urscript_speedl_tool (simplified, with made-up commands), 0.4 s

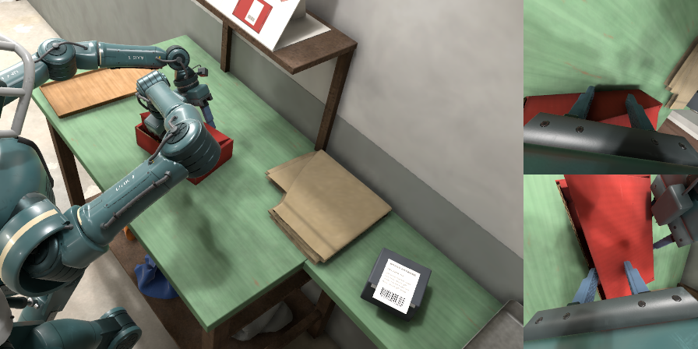R -128 875 946, 22 94 27, 57 -35 74, 47. L -69 937 1064, 39 87 -31, 68 -50 -54, 56. Base. Camera 1780, 8 72 68, 99 -11 0

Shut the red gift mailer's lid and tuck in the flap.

right: speedl(in_tool([0.000, -0.033, -0.012, 0.33, 0.00, 0.00]), a=5)
right: rq_move(114)
left: speedl(in_tool([0.000, 0.000, 0.000, 0.00, 0.00, 0.00]), a=5)
left: rq_move(125)
set_base([0.000, 0.000, 0.000])
